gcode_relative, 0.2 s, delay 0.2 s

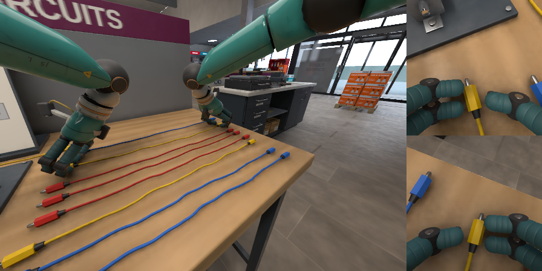R 638 -333 856, 24 -55 -80, -82 -55 14, 19, tips 0 -19 129, 12 17 130, -12 17 130. L 560 139 856, 1 58 -81, 97 -21 -14, 19, tips 0 19 129, 12 -18 130, -12 -18 130. Base. Head -26 26. Camera 190 -40 1061, 81 -39 -43, -44 -90 0

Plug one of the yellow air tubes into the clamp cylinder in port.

T1 G91 G1 X0.0 Y0.0 Z0.0 A0.0 B0.0 C0.0 S9.1
T1 M100 (middle) 0.0 -1.5 -0.8
T2 G91 G1 X0.0 Y0.0 Z0.0 A0.0 B0.0 C0.0 S9.3
